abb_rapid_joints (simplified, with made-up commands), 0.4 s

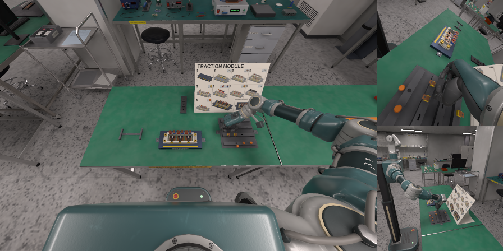R joints 64 58 -95 84 118 -57 -79, 449 -229 42, -14 -5 -99, -1 100 -5, 8, tips 18 30 106, 18 64 108, 7 43 74, -9 40 66, -21 39 60. Torso joints 784. Base. Head 0 60. Camera 120 -5 688, 50 0 -87, 0 -100 0
MoveAbsJ [63.5,57.8,-94.7,83.9,118.1,-56.9,-79.5], v10, fine, tool0;
g_MoveTo 8.2;
Set_thumb [17.5,30.2,106.4];
Set_index [17.8,63.6,107.9];
Set_middle [6.6,43.3,73.9];
Set_ring [-9.5,40.3,65.9];
Set_little [-21.3,39.3,59.5];
Set_torso [783.8];
Set_base [0.0,0.0,0.0];
Set_head [0.1,60.2];

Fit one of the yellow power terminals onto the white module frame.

MoveAbsJ [63.1,57.5,-94.7,83.5,117.9,-56.5,-79.6], v20, fine, tool0;
g_MoveTo 8.7;
Set_index [17.7,63.3,107.9];
Set_middle [6.6,43.3,74.1];
Set_little [-21.1,39.3,59.6];
Set_base [0.2,0.0,0.0];
